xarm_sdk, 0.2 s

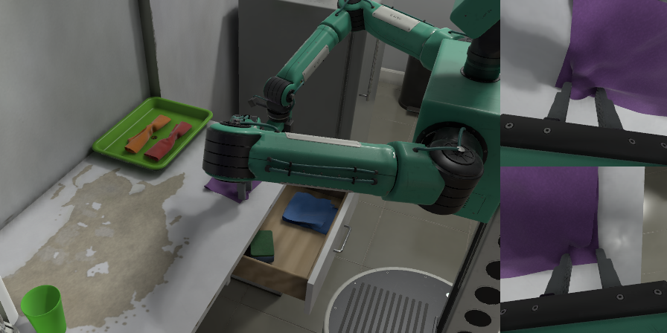R 542 -124 766, -1 0 -100, -2 -100 0, 34. L 553 93 766, 0 0 -100, 0 -100 0, 34. Base. Camera 124 1059 1692, 31 -72 -62, -92 -40 1
right.set_servo_cartesian([542.0, -124.0, 765.7, 179.7, 0.3, -1.1])
right.set_gripper_position(266)
left.set_servo_cartesian([552.7, 92.5, 766.2, 179.9, 0.2, -0.3])
left.set_gripper_position(259)
base.move(0.0, 0.0, 0.0)

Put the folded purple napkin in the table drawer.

right.set_servo_cartesian([541.8, -125.1, 771.2, 179.6, 0.3, -1.1])
left.set_servo_cartesian([552.5, 92.9, 771.1, 180.0, 0.1, -0.2])
base.move(0.0, -0.1, 0.0)
